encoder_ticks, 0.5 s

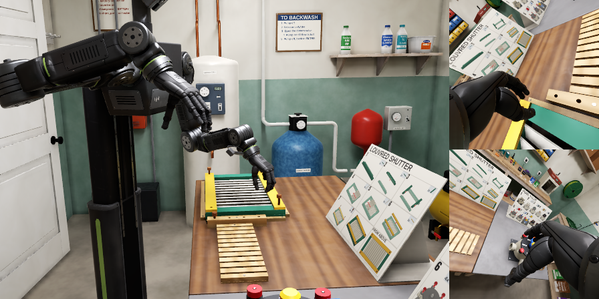R joints 121 105 -105 123 -100 72 -161, 400 -440 413, 0 0 -100, 100 0 0, 81, tips 13 -10 103, 18 89 104, 3 90 105, -11 90 102, -24 88 86. L joints 2 14 -29 111 4 -70 17, 442 74 116, 0 -1 -100, -96 29 0, 27, tips 12 -19 105, 20 -59 106, 5 -59 106, -8 -34 56, -18 -33 50. Torso joints 901. Base. Camera 747 -1185 539, -32 92 -21, 94 33 -2
3425,3245,849,3445,905,2862,217,81,13,-10,103,18,89,104,3,90,105,-11,90,102,-24,88,86,2072,2204,1716,3312,2089,1253,2244,27,12,-19,105,20,-59,106,5,-59,106,-8,-34,56,-18,-33,50,901,0,0,2048

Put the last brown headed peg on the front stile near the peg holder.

3425,3243,849,3444,904,2861,218,81,13,-10,103,18,89,104,3,90,105,-11,90,102,-24,88,86,1972,2207,1552,3399,2034,1279,2178,27,12,-19,105,20,-59,106,5,-59,106,-8,-34,56,-18,-33,50,901,0,0,2048
